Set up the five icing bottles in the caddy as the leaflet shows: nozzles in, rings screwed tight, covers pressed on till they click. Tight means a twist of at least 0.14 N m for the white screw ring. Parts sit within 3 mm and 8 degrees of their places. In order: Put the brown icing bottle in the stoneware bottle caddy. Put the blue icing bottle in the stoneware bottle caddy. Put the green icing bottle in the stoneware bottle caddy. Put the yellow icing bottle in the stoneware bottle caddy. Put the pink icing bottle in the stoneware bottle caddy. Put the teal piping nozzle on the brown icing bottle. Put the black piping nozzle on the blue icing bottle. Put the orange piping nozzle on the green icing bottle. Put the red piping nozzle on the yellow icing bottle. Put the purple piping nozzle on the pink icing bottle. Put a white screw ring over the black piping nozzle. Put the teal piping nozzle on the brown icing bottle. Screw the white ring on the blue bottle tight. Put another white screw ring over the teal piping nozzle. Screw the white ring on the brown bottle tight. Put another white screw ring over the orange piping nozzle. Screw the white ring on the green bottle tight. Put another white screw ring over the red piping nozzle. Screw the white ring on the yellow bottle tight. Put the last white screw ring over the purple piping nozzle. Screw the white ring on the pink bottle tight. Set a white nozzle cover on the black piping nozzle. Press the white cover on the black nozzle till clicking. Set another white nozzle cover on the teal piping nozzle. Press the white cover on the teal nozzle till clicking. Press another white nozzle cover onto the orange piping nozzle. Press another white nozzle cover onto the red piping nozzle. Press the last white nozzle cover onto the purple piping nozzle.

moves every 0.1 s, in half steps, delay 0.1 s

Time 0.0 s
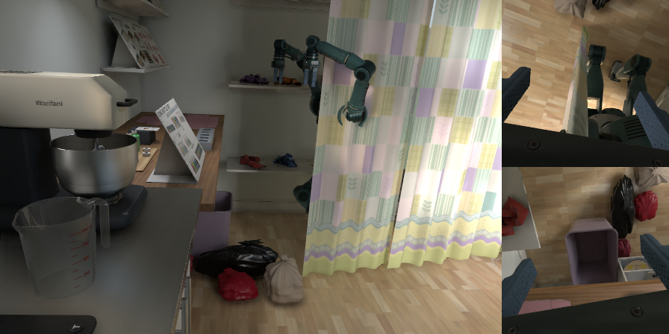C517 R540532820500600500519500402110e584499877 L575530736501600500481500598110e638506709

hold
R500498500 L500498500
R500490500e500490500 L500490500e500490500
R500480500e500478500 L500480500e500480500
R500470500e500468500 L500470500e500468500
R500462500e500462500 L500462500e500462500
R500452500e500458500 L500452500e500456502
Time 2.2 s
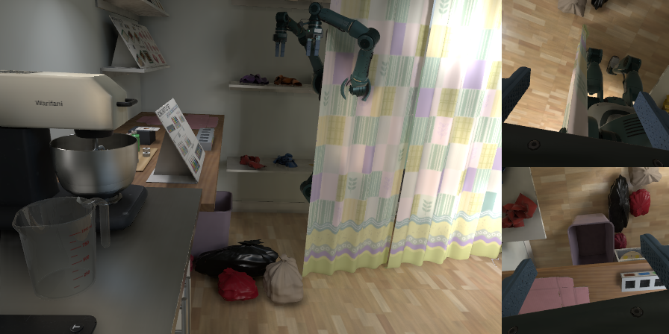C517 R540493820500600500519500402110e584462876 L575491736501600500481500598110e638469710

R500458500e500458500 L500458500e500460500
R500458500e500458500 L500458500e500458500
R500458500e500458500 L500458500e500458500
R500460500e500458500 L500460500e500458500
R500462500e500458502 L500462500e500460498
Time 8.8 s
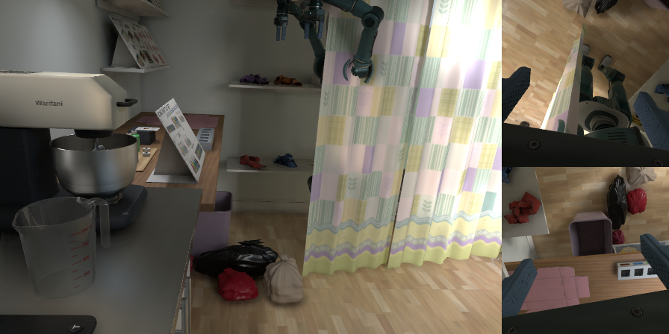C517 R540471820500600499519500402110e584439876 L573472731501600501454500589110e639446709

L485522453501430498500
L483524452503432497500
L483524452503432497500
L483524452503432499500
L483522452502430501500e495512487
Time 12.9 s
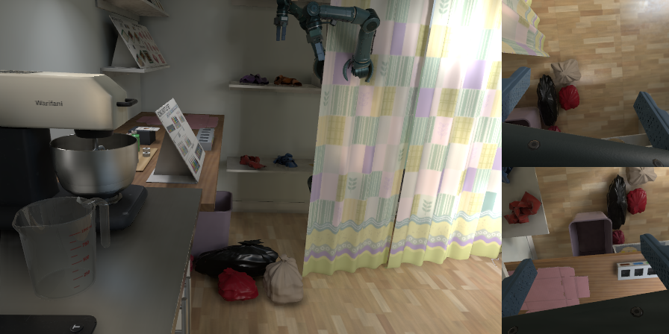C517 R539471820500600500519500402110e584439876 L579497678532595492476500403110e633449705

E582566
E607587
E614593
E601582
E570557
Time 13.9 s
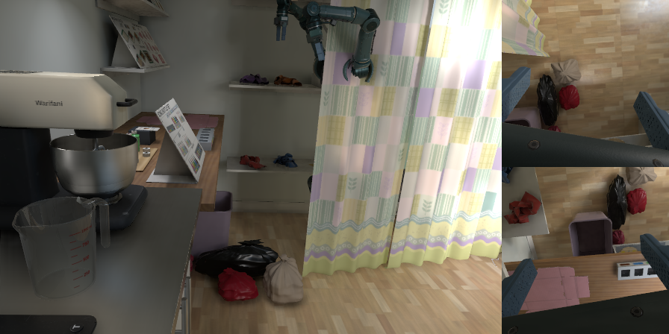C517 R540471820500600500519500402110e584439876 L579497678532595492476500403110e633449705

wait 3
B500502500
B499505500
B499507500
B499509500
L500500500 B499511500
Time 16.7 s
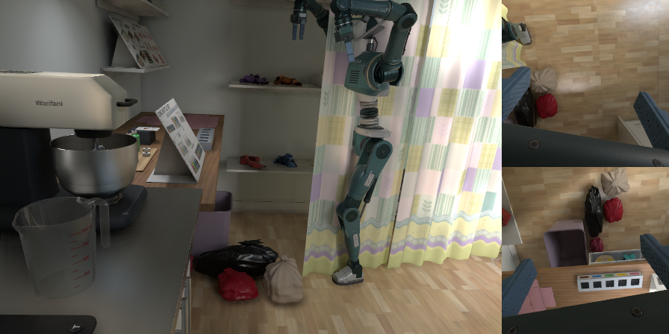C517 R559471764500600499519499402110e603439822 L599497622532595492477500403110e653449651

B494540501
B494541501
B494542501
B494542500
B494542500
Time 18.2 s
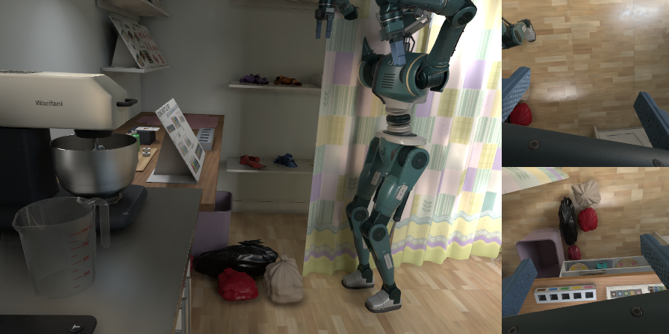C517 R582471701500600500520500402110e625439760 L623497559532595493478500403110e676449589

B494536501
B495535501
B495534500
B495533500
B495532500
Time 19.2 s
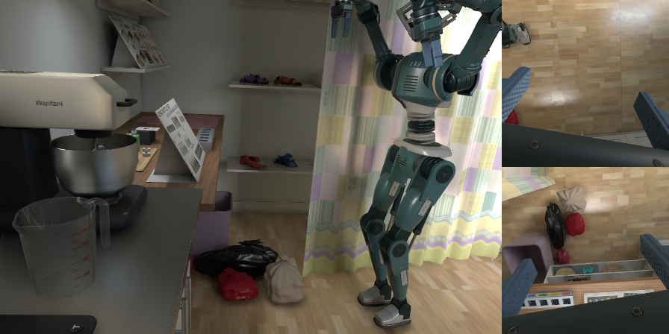C517 R593471668500600500521500402110e637439726 L635497527532595493478500402110e689449556

B497521500
B497520501
B497518501
B498516500
B498514500
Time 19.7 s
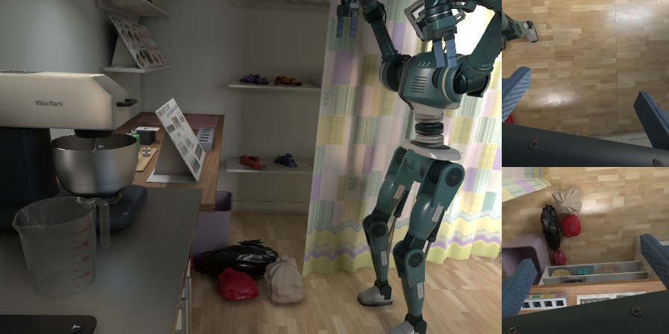C517 R597471658500600500521500402110e640439716 L639497517532595493478500402110e693449546

B498512500
B498509500
B499507500
B500505500
B500504500
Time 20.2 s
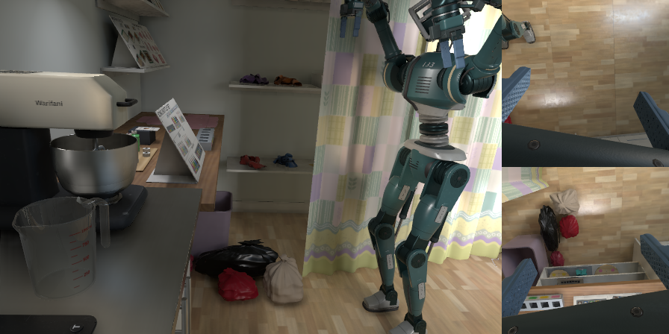C517 R599471653500600500521500402110e643439710 L641497512532595493478500402110e695449540

hold
B504502501
B511503502
B519506503
B527509504
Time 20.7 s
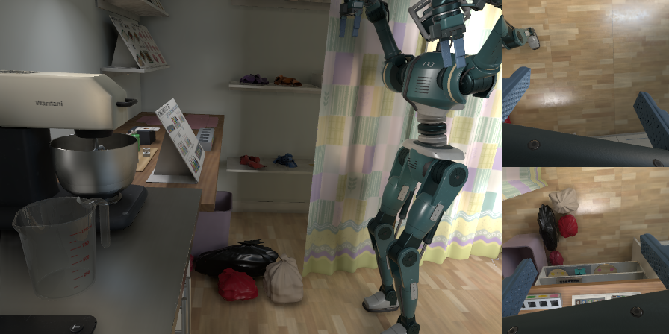C517 R597471651500600499521499402110e641439708 L640497510531595493478500402110e694449539

B534512505
B540514506
B546516507
B552518508
B557520509
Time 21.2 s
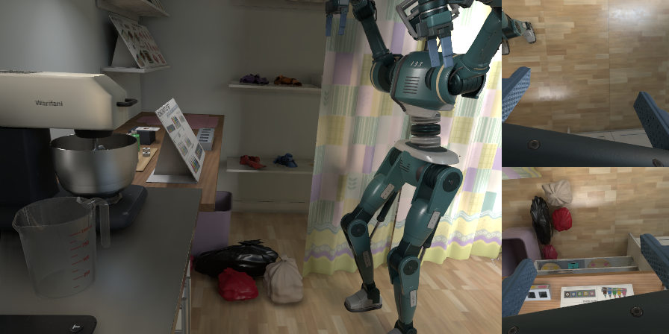C517 R579471637500600499523499403110e623439697 L624497497532595494481500402110e679449528

B561521509
B564522509
B567523510
B569524511
B569524511
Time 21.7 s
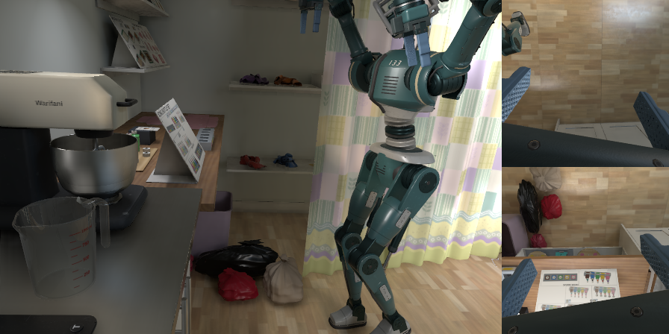C517 R549471614500600499527500404110e592439676 L599497476532595495484500401110e654449509

B569524510
B568524510
B567523510
B564522510
B561521509
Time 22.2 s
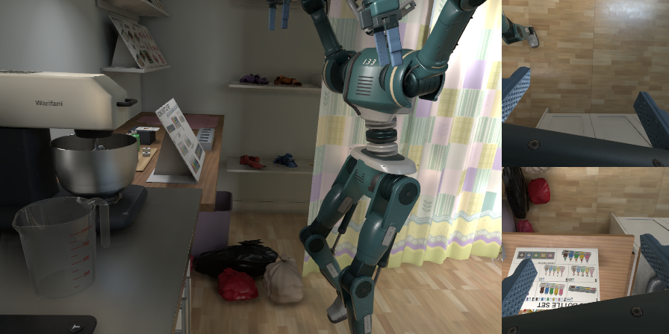C517 R518471588500600500530500405110e559439651 L573497452532595496488500401110e627449487

B557520509
B552518508
B547516507
B540514506
B533512505
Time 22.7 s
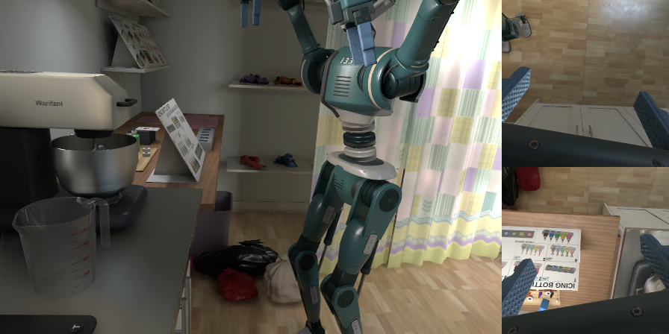C517 R494471567500600500533500406110e533439631 L554497432532595497491500400110e606449469

B526509504
B520506503
B512504502
hold
hold
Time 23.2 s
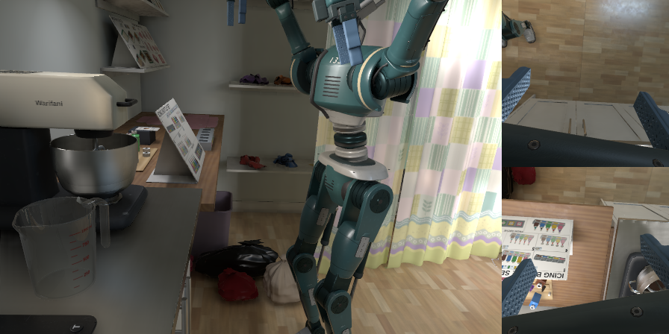C517 R485471558500600500534500406110e521439621 L546497424533595498492500400110e597449460

hold
hold
hold
hold
hold
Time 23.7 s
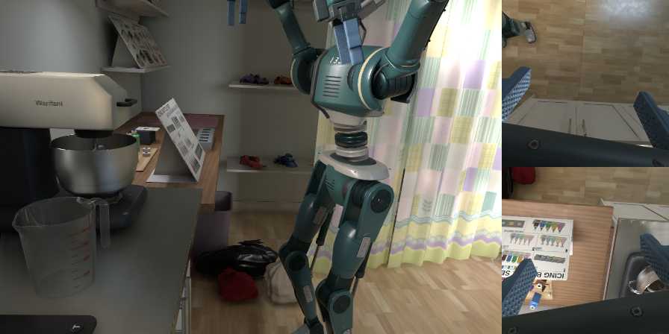C517 R486471559500600500534500406110e521439621 L547497425532595497492500400110e597449460

hold
B503498500
B509494500
B519487500
B529481500
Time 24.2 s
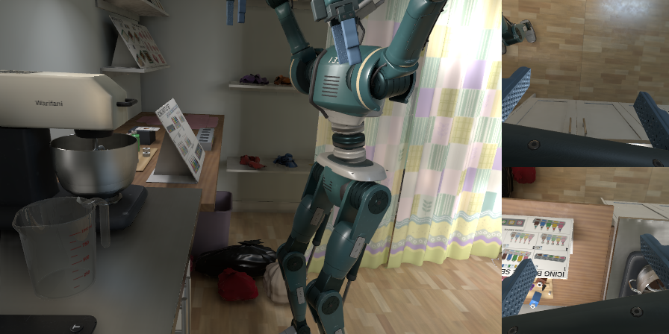C517 R484471559500600500534500406110e519439621 L545497425532595498492500400110e595449460

B538475500
B544471501
B549467501
B553465501
B555464500
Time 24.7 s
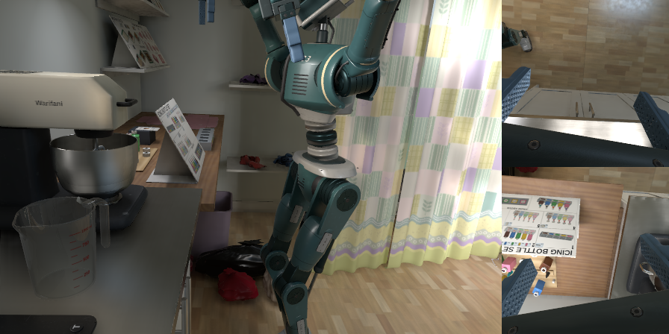C517 R458471565500600500534500406110e496439627 L519497431532595498492500400110e572449466

B555464500
B552466500
B548468501
B542472501
B535476501
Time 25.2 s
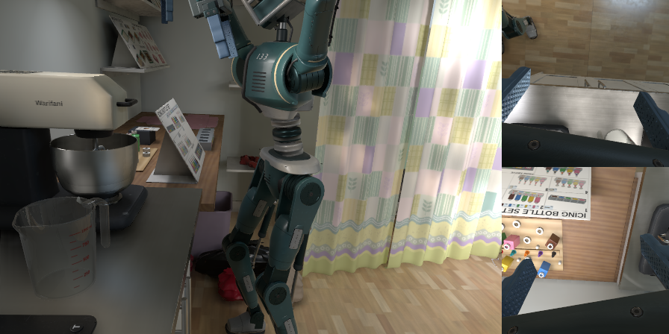C517 R428471572500600499534499406110e463439634 L489497438533595498492500400110e539449474

B527482500
B518488500
B509495500
hold
hold
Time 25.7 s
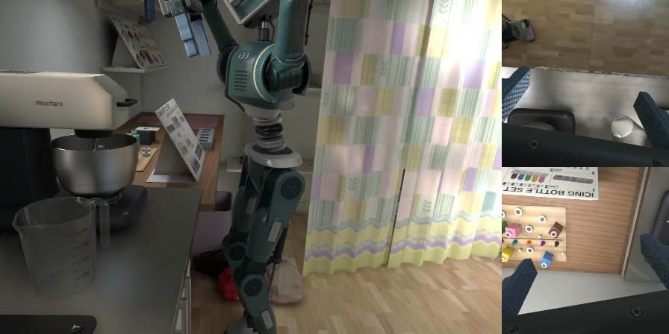C517 R413471575500600499535499406110e448439638 L474497442533594497492500400110e524449477

hold
hold
hold
hold
hold
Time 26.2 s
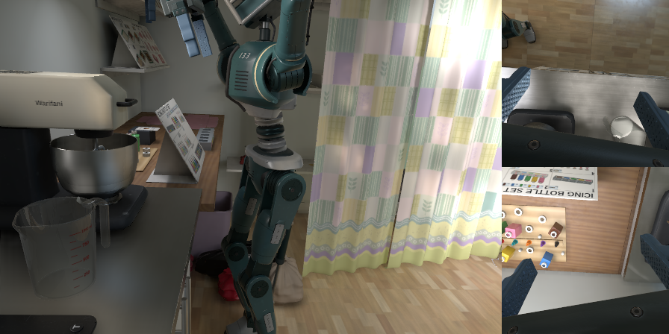C517 R413471575500600500535500406110e448439638 L475497441532595498492500400110e525449477

R497512503500502500500e488506509
R490524506500506500500e478512515
R487530510500506500500e479514517
R488530509500506500500e479514517
R490530508500506500500e477516518
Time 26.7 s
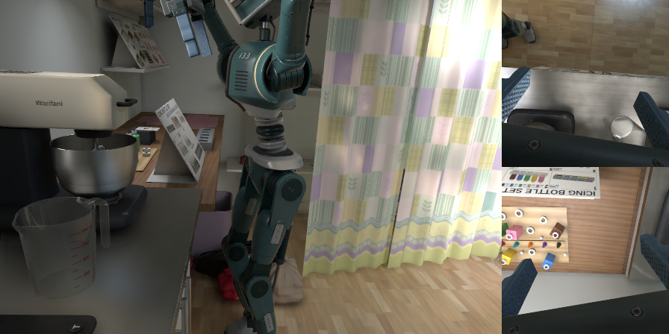C517 R411476576500600500531500405110e445441640 L475497441532595498492500400110e525449477

R488534507500508500500e479514517
R485538510500510500500
R483544511500510500500
R478560515500514500500
R471578520500518500460e466532528
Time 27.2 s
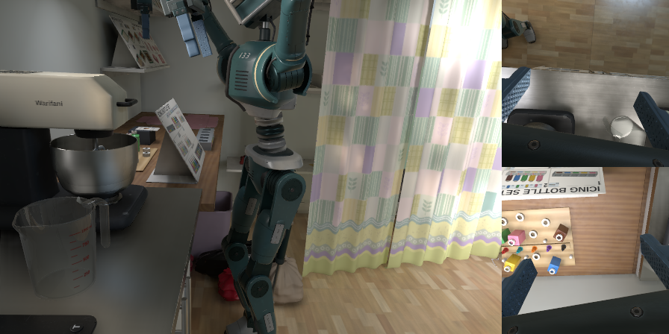C517 R407486579500600500523500403110e440444645 L475497441532595498492500400110e525449477

R464590525500520500460e464536529
R463594525500520500460e460540530
R464594525500520500466e461544528
R464594523500522500500
R462594523500522500500e466546522
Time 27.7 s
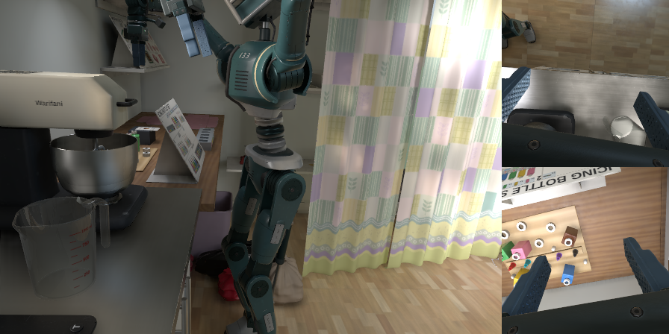C517 R398510585500600500505500400074e431454652 L475497441532595498492500400110e525449477

R463594525500522500500e466548522
R464596525500520500500e464556523
R464596525500522500500e467558519
R464594523498522501500e472554515
R463594525499522503500e472560515
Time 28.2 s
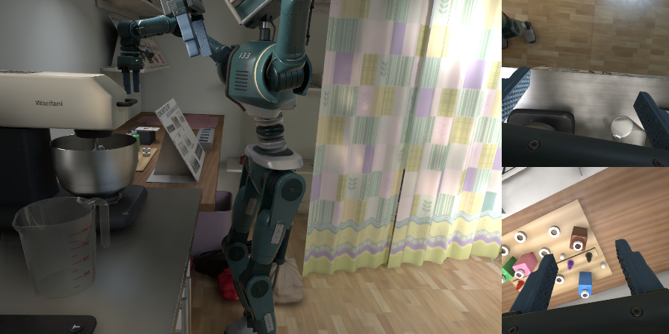C517 R388536592501600500484500401062e422467657 L475497441532595498492500400110e525449477

R464594525501520502500
R464594523500520500500e475562508
R462594523500522500500e477566507
R462594523498522501500e482556503
R464592525498520501500
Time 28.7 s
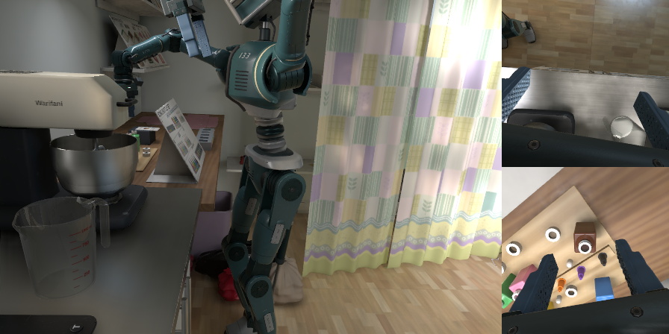C517 R379561598500600500465500406062e415483660 L475497441532595498492500400110e525449477

R467586521500520500500
R471574520501518502500e488550496
R477558513501514502500e492546501
R483542511
R490526506500506500500
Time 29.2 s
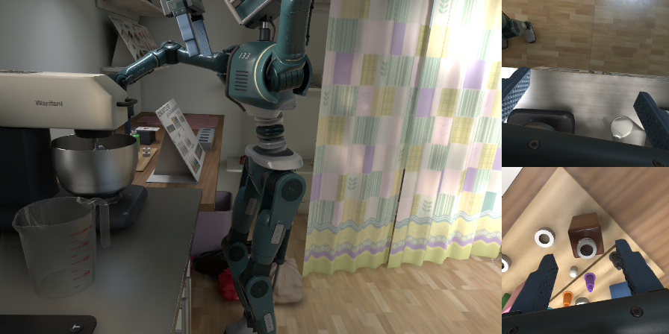C517 R371580603500600500451500413062e412496659 L475497441532595498492500400110e525449477

R495512504
hold
R500500500
hold
R500502500
R500518500498502501500
R498538501
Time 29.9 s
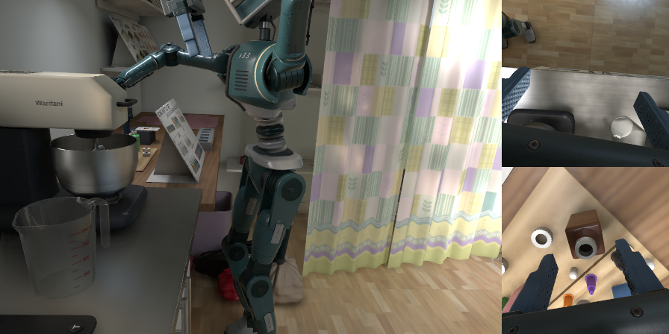C517 R370583604500600500450500414062e411498659 L475497441532595498492500400110e525449477

R496554501500502500500
R498562501
R500552500
R500536500
R500516500
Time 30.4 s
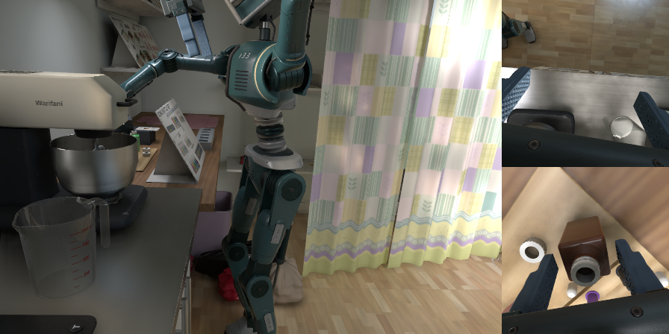C517 R370596604500600500449500414062e410505656 L475497441532595498492500400110e525449477

R500506500
hold
R500500500500500500471
hold
hold
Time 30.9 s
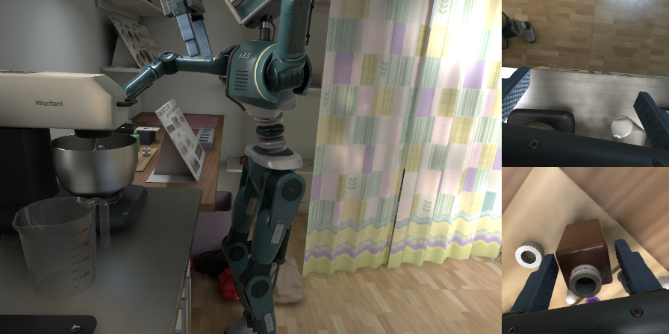C517 R370598604500600500449500414056e410506656 L475497441532595498492500400110e525449477

hold
hold
hold
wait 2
R500480500
R500458506500502500500
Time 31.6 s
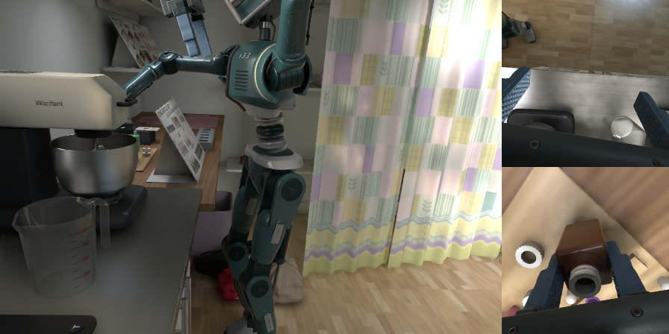C517 R370598604500600500449500414043e410506656 L475497441532595498492500400110e525449477

R502434521500508500500e513458534
R505420541500516500500e518454547
R506422564500526500500e531456568
R509434584500532500500e538478582
R512452596500538500500e546500590
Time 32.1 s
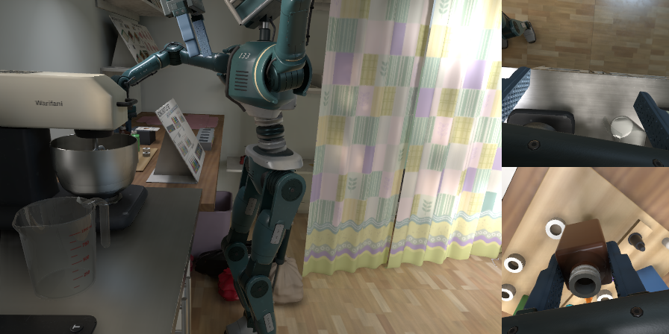C517 R371580614500600500437500422043e414497666 L475497441532595498492500400110e524449477

R514460602500540500500e550502586
R516470603500542500500
R519478604501542497500
R521484603501542497500
R522486605500542500500
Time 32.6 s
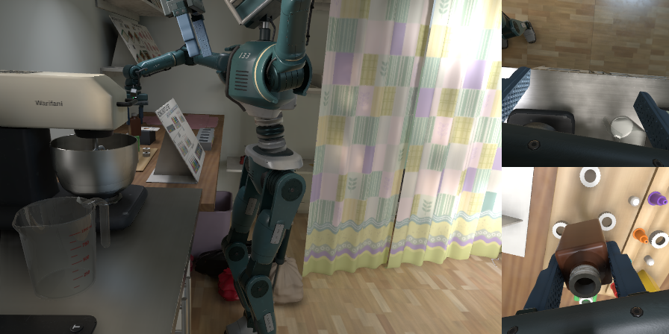C517 R375572639500600500415500448043e428497688 L475497441532595498492500400110e525449477

R525490604500544500500
R528494605500544500500
R530496604502544499500
R532498605502544499500
R534500603500544500500
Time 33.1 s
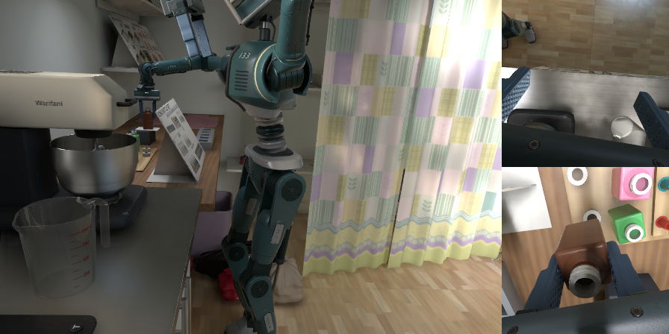C517 R383570669500600500401500489043e447504704 L475497441532595498492500400110e525449477

R535502602500544500500
R538504603502544499500
R540506603502544499500
R541508600500544500500
R543510599500544500500
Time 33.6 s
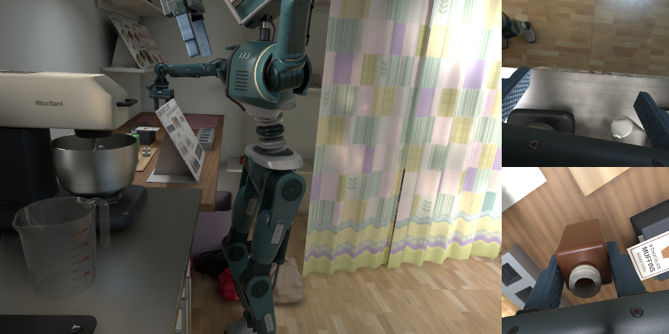C517 R393571696500600500404500529043e465513711 L475497441532595498492500400110e525449477

R546510596500544500500e554526507
R548510597502544499500e551526504
R550512596502544499500e546522502
R552512596500544500500e543516500
R555514592500544500500e540514499
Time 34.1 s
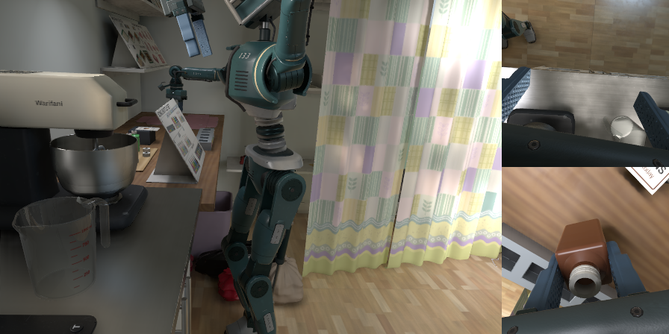C517 R406574722500600500424500565043e480520713 L475497441532595498492500400110e524449477

R557516592502544499500e538510498
R556516590502542499500e529510497
R559518591500542500500e525510497
R560518588500542500500e520510496
R562520588500542500500
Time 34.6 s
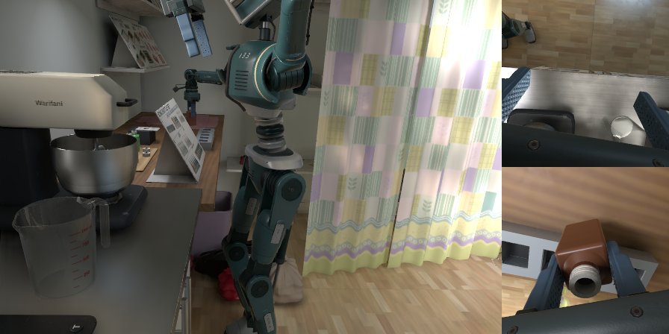C517 R422579746500600499455501589043e489523712 L475497441532595498492500400110e525449477

R562520583502540499500
R560520577502538499500
R554520567502534499500
R542518552503526501500e496506500
R527514537502518499500e492508497
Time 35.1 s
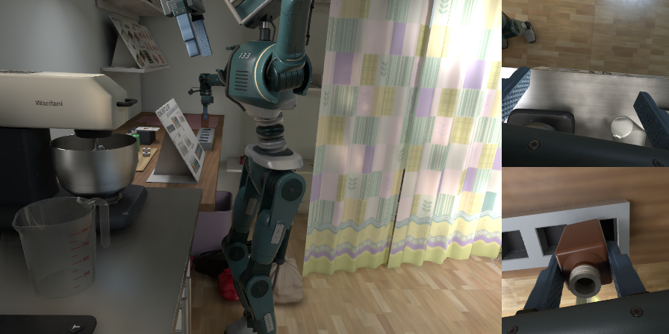C517 R438585766500600500488500599043e490523712 L475497441532595498492500400110e525449477

R517510521500510500500
R505504509500504500500
hold
hold
R500500500
R496502501
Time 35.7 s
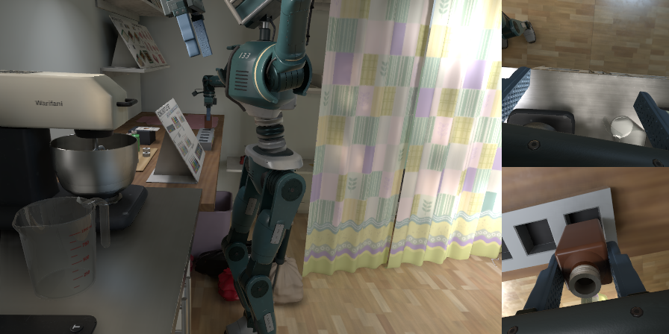C517 R441587769500600500494500600043e489524712 L475497441532595498492500400110e525449477

R492504501
R489504500500502500500
R489504500
R492504501
R496508501
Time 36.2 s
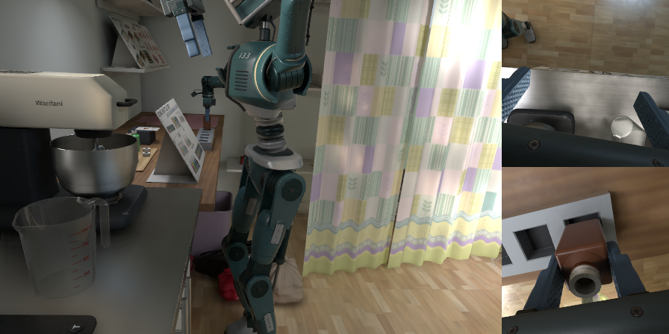C517 R439588770500600500495500600043e486524712 L475497441532595498492500400110e525449477

R500510500
R500510500
R500510500
R500510500
R500510500
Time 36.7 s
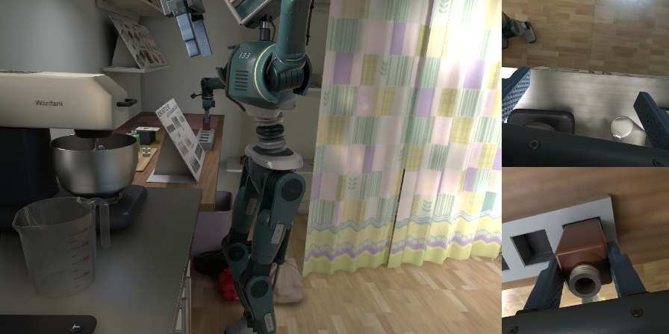C517 R439590770500600500495500600043e485525712 L475497441532595498492500400110e525449477

R500510500
R500510500
R500510500
R500510500
R500512500
